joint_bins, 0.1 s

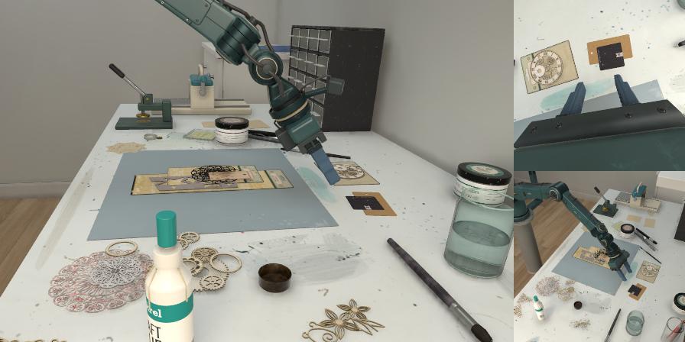R joints 7 68 62 0 16 0, 728 -89 52, 56 -7 -82, -12 -99 0, 53. Camera 459 -712 296, 20 91 -35, 98 -20 4

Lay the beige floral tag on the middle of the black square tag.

124 119 152 129 109 129 124
